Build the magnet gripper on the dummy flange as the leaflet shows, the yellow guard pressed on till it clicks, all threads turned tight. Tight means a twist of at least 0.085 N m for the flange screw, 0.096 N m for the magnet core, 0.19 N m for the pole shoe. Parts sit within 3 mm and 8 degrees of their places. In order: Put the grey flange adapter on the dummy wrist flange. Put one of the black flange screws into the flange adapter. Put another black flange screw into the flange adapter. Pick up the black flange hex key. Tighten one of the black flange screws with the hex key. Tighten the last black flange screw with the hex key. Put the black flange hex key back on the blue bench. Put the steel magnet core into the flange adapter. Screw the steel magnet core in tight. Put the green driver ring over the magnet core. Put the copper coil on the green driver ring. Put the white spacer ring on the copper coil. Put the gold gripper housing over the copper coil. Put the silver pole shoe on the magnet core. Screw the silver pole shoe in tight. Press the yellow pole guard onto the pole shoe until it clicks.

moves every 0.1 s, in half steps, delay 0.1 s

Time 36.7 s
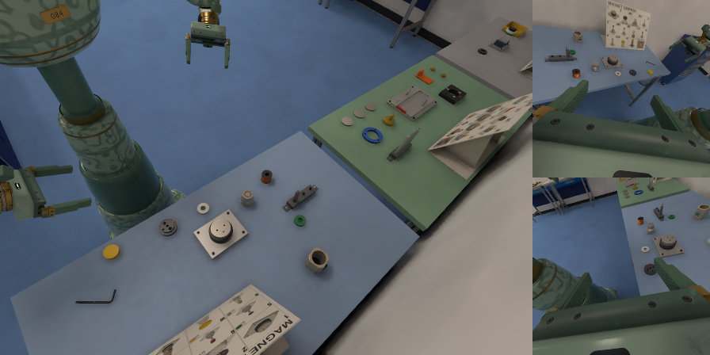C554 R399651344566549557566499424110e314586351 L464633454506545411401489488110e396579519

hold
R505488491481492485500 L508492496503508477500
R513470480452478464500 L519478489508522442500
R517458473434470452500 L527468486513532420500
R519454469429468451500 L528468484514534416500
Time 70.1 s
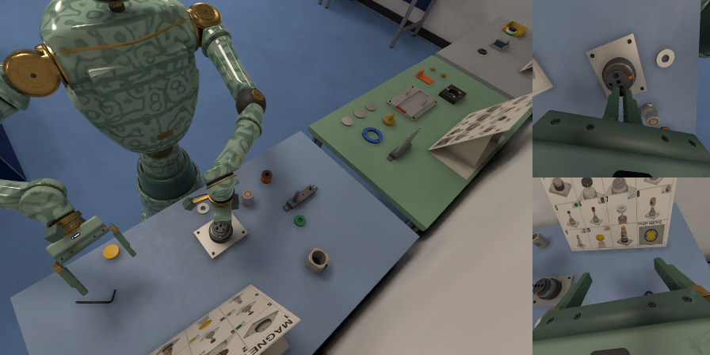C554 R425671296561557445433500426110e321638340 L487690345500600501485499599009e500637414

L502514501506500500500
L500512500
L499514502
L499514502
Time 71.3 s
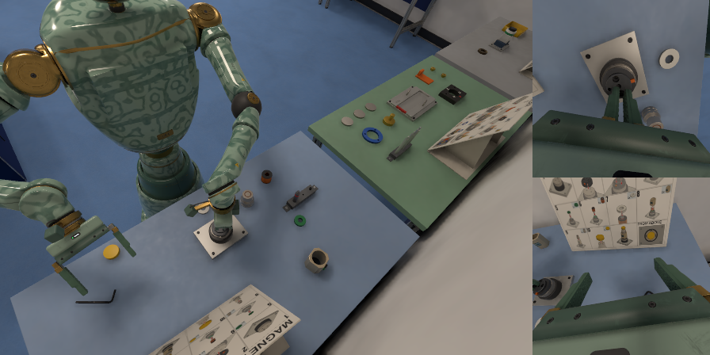C554 R425671297561557445433500426110e321638340 L487696344499600504485496599012e497638413

L501498503500508500500
L501498503502548501500
L501498503501588503500
L501498503500606504500
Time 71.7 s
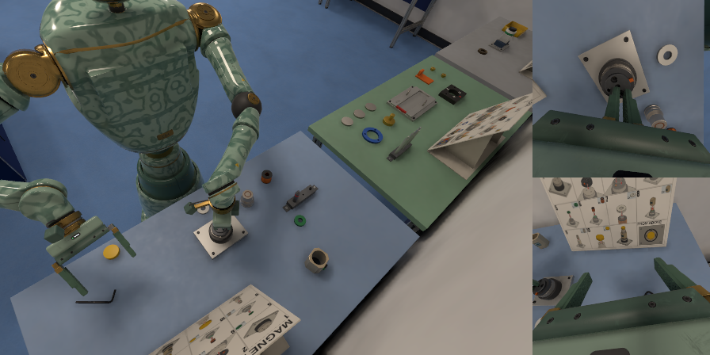C554 R425671296561557445433500426110e321638340 L487696345500600504510496599008e497639413

L501498503500610504500
L501498503500610504500
L501498503500610504500
L501498503500612504500
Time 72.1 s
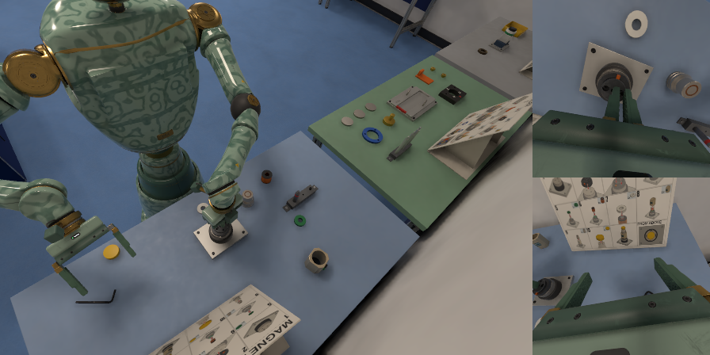C554 R425671296561557445433500426110e321638340 L487696345499600504580498559008e496641414

L501498503501610503500
L499498502501610503500
L499498502500610504500
L499498502500610504500
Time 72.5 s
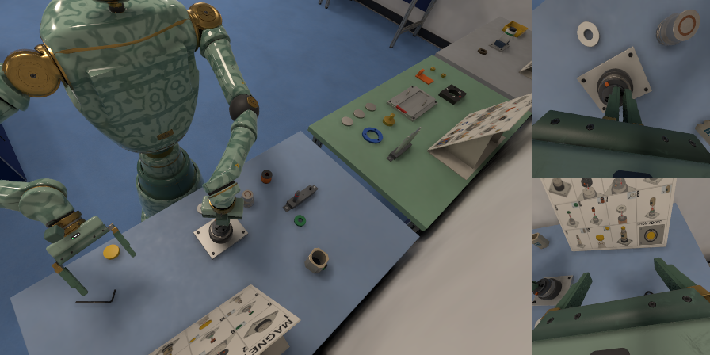C554 R425671296561557445433500426110e321638340 L487696345500600505598501480008e496642414

L499498502500610504500
L499498502500610504500
L499498502500610504500
L499498504500610504500
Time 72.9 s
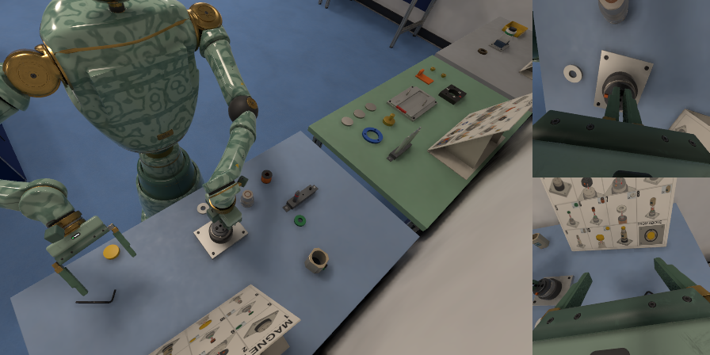C554 R425671296561557445433500426110e321638340 L487696345500600504550504413008e495643414

L499498504500612504500
L499498504502612505500
L499498504502610505500
L499498504500610504500
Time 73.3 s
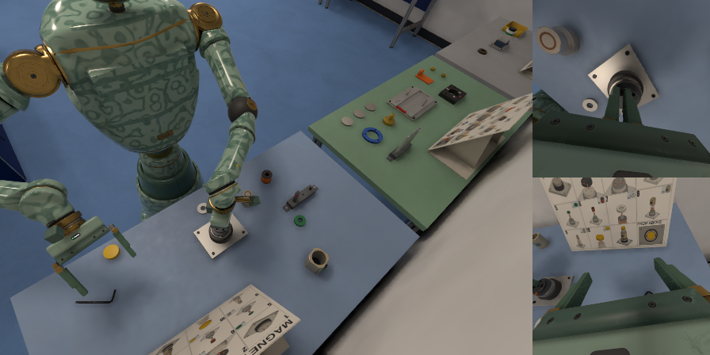C554 R425672296561557445433500426110e321638340 L488696344500600504468504405008e494644414

L498498506500612504500
L498498506502610505500
L498498506502610505500
L498498506500610504500
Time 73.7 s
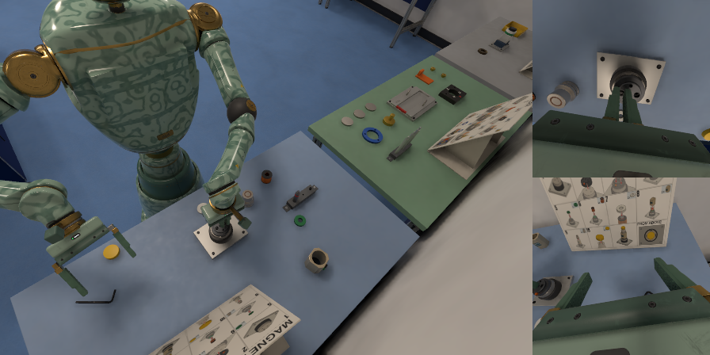C554 R425672296561557445433500426110e321638340 L487696344499600504408501461008e493645414

L500498506500602504500
L500498506501564503500
L500498506502524501500
hold
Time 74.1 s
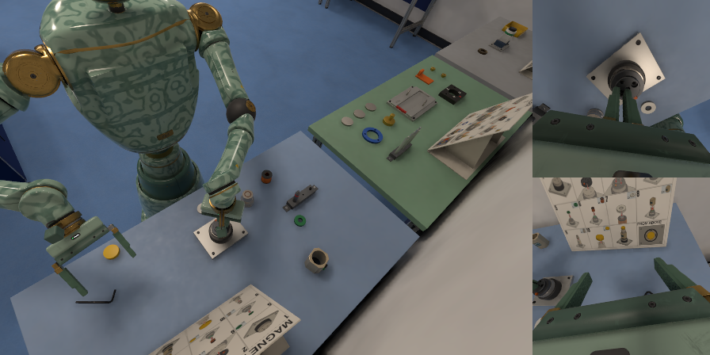C554 R425672296561557445433500426110e321638340 L487696344499600503402499519008e493645414

hold
L500498506503498499514
hold
hold
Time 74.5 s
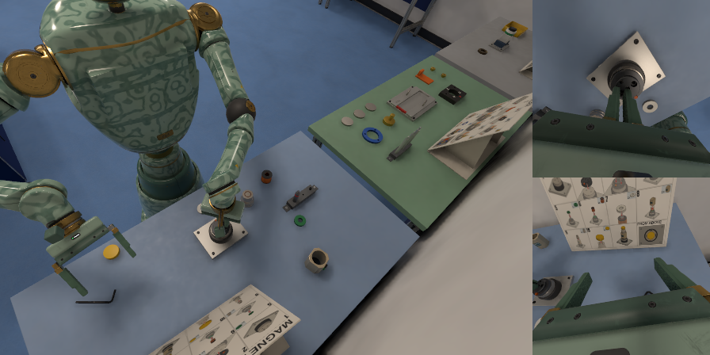C554 R425671296561557445433500426110e321638340 L487696345500600504402499520022e493645414

hold
hold
hold
hold
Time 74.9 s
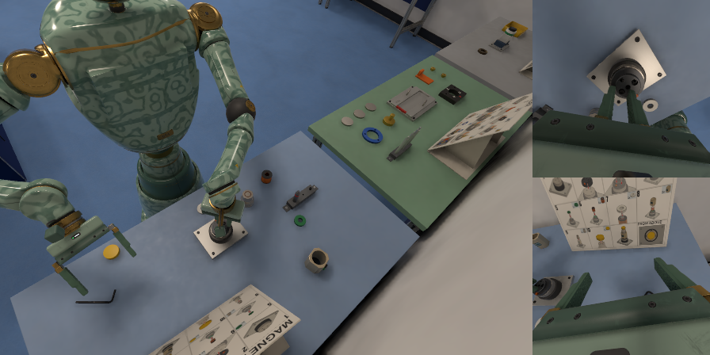C554 R425671296561557445433500426110e321638340 L487696345500600504402499520022e493645414

L501484503
L505466504500494500504
L529448515498468499500
L555438531497440501504
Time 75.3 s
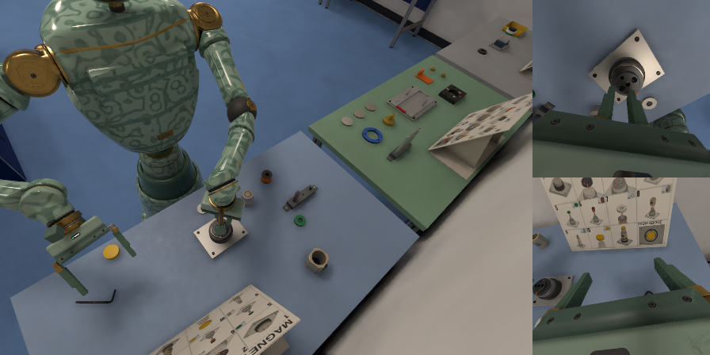C554 R425671296561557445433500426110e321638340 L488691345500600504401499515025e497643415

L579444545497422501500
L594454552500414500504
L598468556500410500500
L600478559500408500504
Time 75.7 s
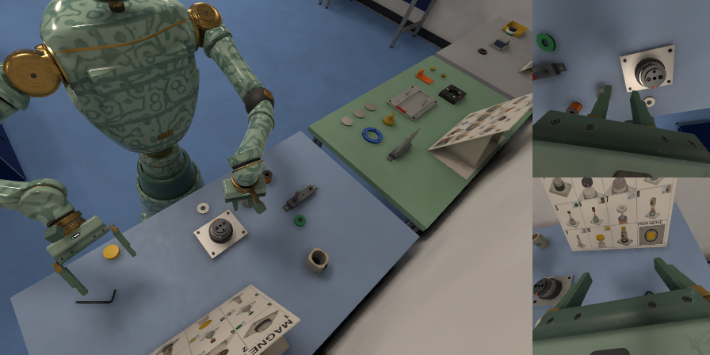C554 R425671296561557445433500425110e321637340 L506679355498600502410499457034e513638426

L602488560500408500500
L603494560498410499504
L603504560500410500500
L602510560501410498505
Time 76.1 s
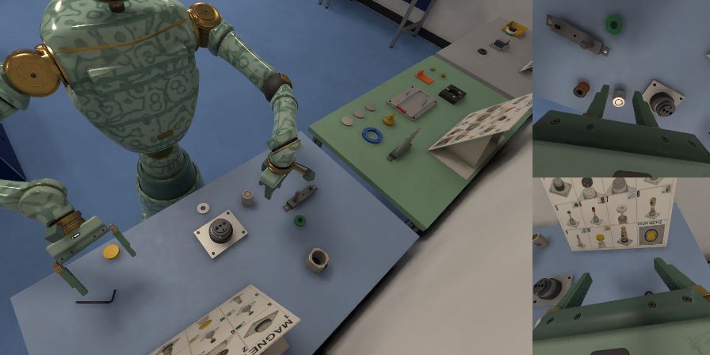C554 R425671296561557445433500425110e320637340 L528677368498600500459499409042e525635440

L600520559501412498500
L598528558501412498504
L592540556501412498500
L582550550501416498500
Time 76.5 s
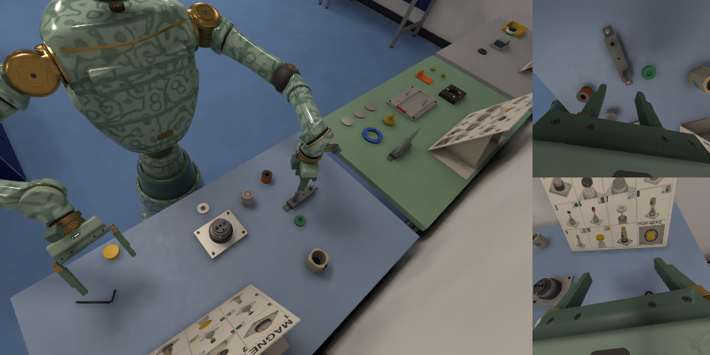C554 R425671297561557445433500425110e320637340 L550682381499600499526500403051e529635450

L561544536500434500500
L536532522500458500500
L517518511501480498500
L505506504501494498500
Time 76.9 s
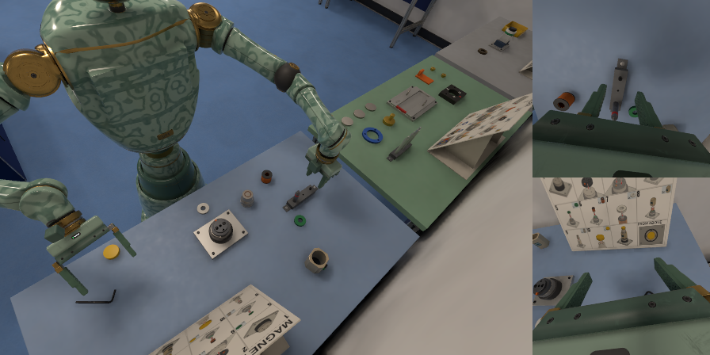C554 R425671296561557445433500426110e321638340 L562691388499600500564500424051e529637452

hold
hold
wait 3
L498498499
hold
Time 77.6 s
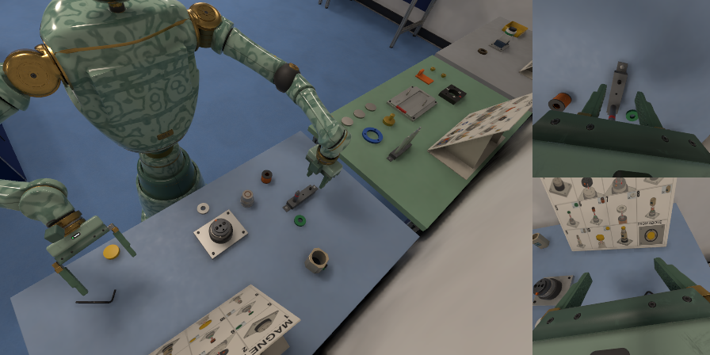C554 R425671296561557445433500426110e321638340 L562692388500600500565500424051e529637452

L498498499
hold
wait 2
L497508501500500500494
L497520501500500500475
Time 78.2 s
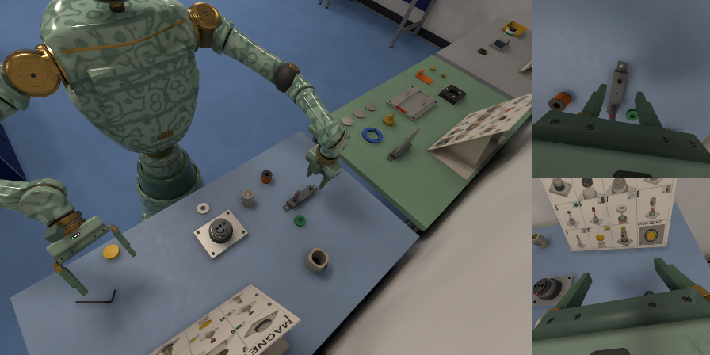C554 R425671296561557445433500426110e321638340 L562692388500600500565500424050e529637452

L495538502
L494548504500500500497
L497542503
L499532502
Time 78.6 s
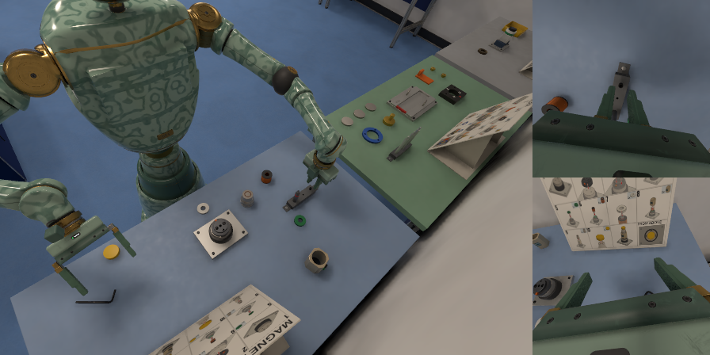C554 R425671296561557445433500426110e321638340 L561700388500600500565500424023e528641452

L497522501
L497518501
hold
L500502500
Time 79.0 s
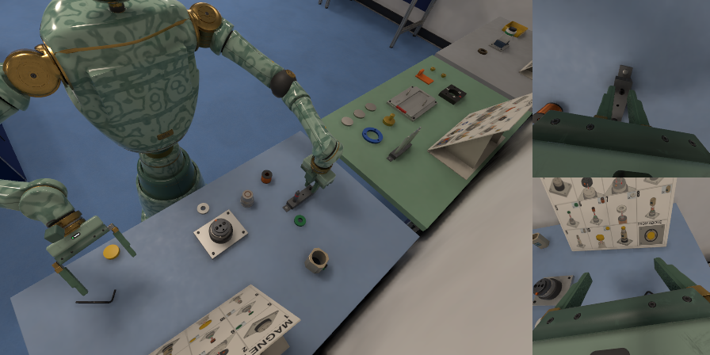C554 R425671296561557445433500426110e321638340 L561705388500600500565500424023e527643451

hold
L500498500500500500477
hold
hold
hold
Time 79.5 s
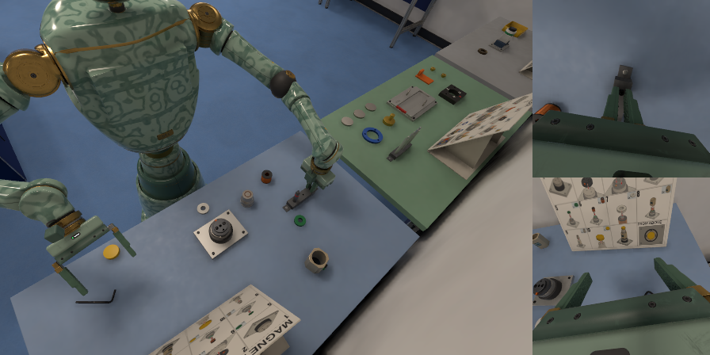C554 R425671296561557445433500426110e321638340 L561705388500600500565500424009e527643451

hold
L499500502
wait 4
L500486500
L495472502500496500500
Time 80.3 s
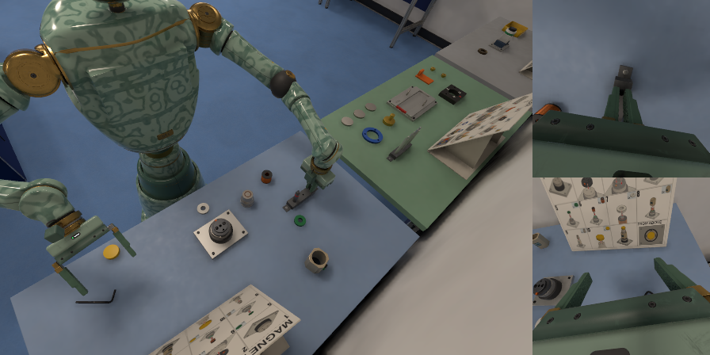C554 R425671296561557445433500426110e321638340 L561704388500600500565500424009e527643451

L471460508500474500500
L443456515500448500500
L420454513499430502500
L405456503499420502500
